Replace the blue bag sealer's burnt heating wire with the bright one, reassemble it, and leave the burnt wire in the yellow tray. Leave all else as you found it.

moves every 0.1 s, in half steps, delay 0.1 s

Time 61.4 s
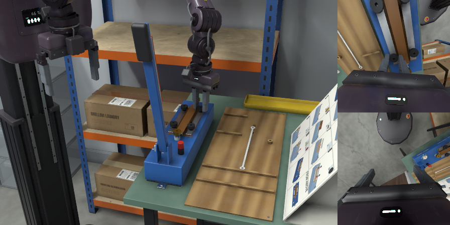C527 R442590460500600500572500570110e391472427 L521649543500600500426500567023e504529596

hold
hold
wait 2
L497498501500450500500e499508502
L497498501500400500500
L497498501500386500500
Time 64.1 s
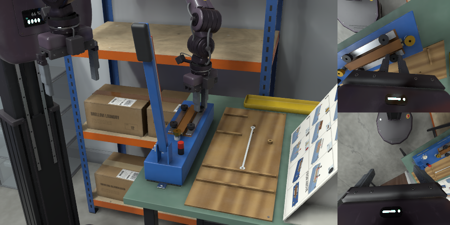C527 R442590461500600500572500570110e391472427 L521649543500600500567500574022e503531597

L497498501500388500511
L497498501500406500500
L497498501500436500500
L497498501500490500500
L497498501500542500500
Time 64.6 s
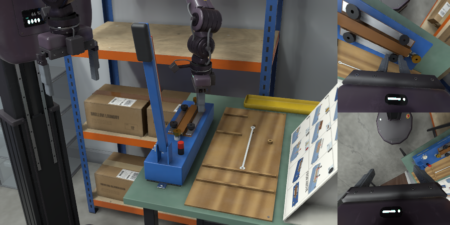C527 R442590460500600500572500570110e391472427 L521649543500600500492500600033e503531597

L497498498500582500500
L497498498500606500500
L498498499500614500500
L497500501500616500500e502506501
L497498501500618500500
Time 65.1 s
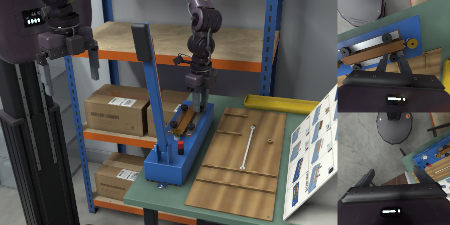C527 R442590460500600500572500570110e391472427 L521649543500600500572500569033e503531597

L498498499500618500500
L497500501500616500500
L498498499498616499500
L497498501500616500500
L497498501500616500500
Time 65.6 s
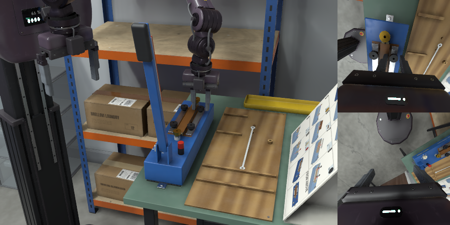C527 R442590460500600500572500570110e391472427 L521649543500600500593500464033e503530597

L497498501500616500500
L497498501499616497500
L497498498498616499500
L498498499500616500500e498506503
L497498501500616500500
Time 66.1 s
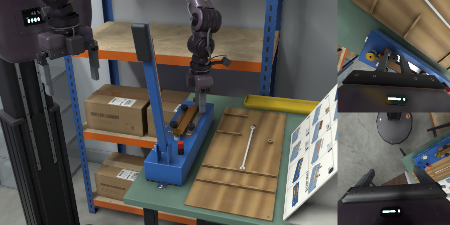C527 R442590460500600500572500570110e391472427 L521649543500600500509500400033e504530596

L498498499500616500500
L497498501500616500500
L497498501500616500500
L497498501498616499500
L496498500498616499500
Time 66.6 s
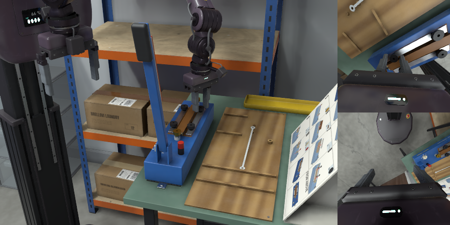C527 R442590460500600500572500570110e391472427 L521649543500600500414500449033e504530596

L497498501500616500500
L497498501500616500480
L498498499500616500500
L498498499500608500500
L497500501500566500500
